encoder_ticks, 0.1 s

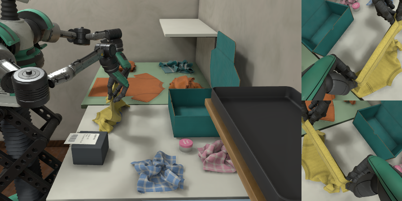R joints 76 47 -72 111 76 -80 39, 437 -86 963, -37 0 -93, 84 43 -34, 0, tips 14 37 125, 22 52 126, 3 52 126, -12 47 122, -28 49 110. L joints 68 53 -62 114 76 -82 33, 436 130 962, -37 0 -93, -84 43 33, 0, tips 14 -41 125, 21 -52 126, 5 -51 126, -12 -47 122, -28 -49 109. Torso joints 276. Base. Camera 575 -1183 1418, 2 92 -40, 100 -2 0
2915,2583,1234,3316,2913,1143,2489,0,14,37,125,22,52,126,3,52,126,-12,47,122,-28,49,110,2819,2650,1345,3339,2908,1118,2423,0,14,-41,125,21,-52,126,5,-51,126,-12,-47,122,-28,-49,109,276,0,0,2048

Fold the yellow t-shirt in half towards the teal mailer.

2910,2566,1231,3272,2908,1154,2462,0,20,79,102,18,26,113,5,38,119,-12,47,122,-28,49,110,2820,2624,1338,3293,2898,1126,2399,0,20,-80,102,19,-27,114,5,-40,119,-12,-47,122,-28,-49,109,276,0,0,2048
